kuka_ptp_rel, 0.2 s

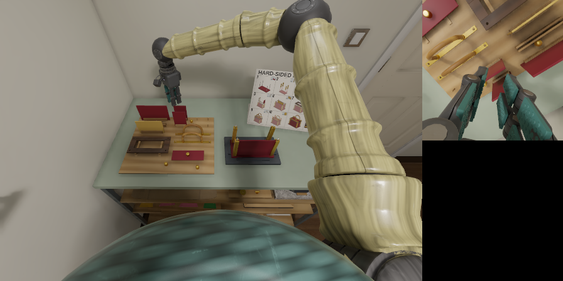R joints 108 14 61 80 113 72 119, 835 46 203, -2 -1 -100, 88 47 -2, 26. Torso joints 708. Base. Head -10 51. Camera 126 -13 731, 62 -11 -78, -17 -99 0

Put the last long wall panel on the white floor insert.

PTP_REL {A1 -1.16, A2 -6.11, A3 -0.80, A4 -9.19, A5 3.11, A6 0.95, A7 13.65}
